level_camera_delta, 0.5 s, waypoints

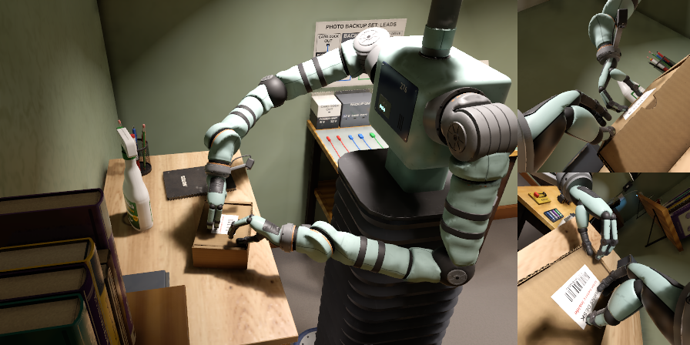R -102 696 850, -13 99 0, -7 -1 -100, 36, tips 9 9 105, 18 55 104, 4 59 105. L -44 693 789, -75 64 17, 62 77 -15, 10, tips 12 -30 104, 18 -52 106, 3 -52 105. Base. Camera 773, 1 54 84, 100 -1 0

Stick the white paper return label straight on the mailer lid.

R520505532499500500464t506542487i499482493m500489496 L497502499500500500506t501506501i500500500m500500500 B500500500
